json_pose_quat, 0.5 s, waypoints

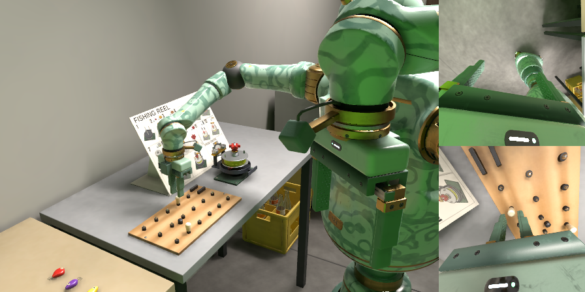R 471 -402 62, 0 0 -100, -49 87 0, 25. L 390 372 401, 0 0 -100, 0 -100 0, 110. Base. Camera 639 707 670, -25 -89 -38, -96 29 -4
{"right": {"position": [0.471, -0.402, 0.062], "rotation": [0.002, -0.252, 0.968, 0.000], "gripper": 0.025}, "left": {"position": [0.390, 0.372, 0.401], "rotation": [0.000, -1.000, 0.000, 0.000], "gripper": 0.110}, "base": [0.000, 0.000, 0.000]}

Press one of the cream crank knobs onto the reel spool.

{"right": {"position": [0.471, -0.404, 0.051], "rotation": [0.003, -0.252, 0.968, -0.001]}, "left": {"position": [0.391, 0.371, 0.401]}}
